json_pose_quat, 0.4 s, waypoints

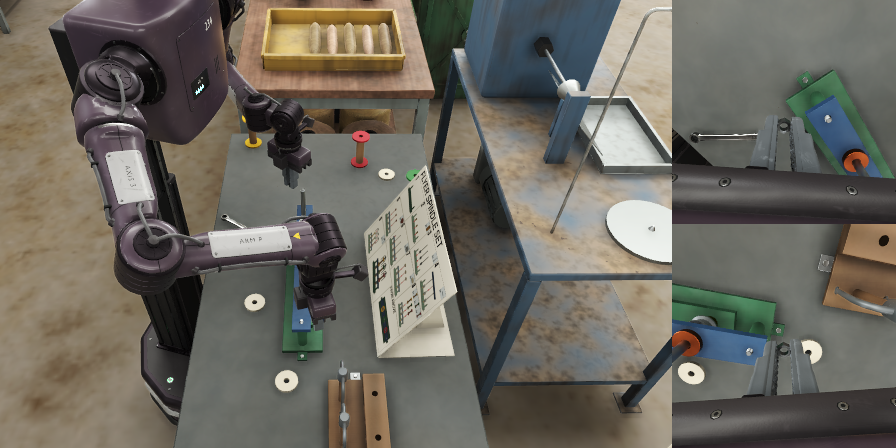R 445 -258 152, 0 0 -100, 54 -84 0, 11. L 248 145 153, 0 1 -100, 92 -39 0, 11. Base. Camera 643 -887 1124, -18 68 -72, 96 27 2
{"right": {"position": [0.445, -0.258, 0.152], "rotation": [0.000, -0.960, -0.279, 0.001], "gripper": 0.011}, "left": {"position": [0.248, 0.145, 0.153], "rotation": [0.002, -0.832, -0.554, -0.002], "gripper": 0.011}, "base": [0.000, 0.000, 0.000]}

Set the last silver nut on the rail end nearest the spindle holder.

{"right": {"position": [0.447, -0.255, 0.152], "rotation": [-0.001, -0.960, -0.280, 0.002], "gripper": 0.000}, "left": {"position": [0.250, 0.147, 0.152], "rotation": [0.002, -0.832, -0.555, 0.000], "gripper": 0.000}}
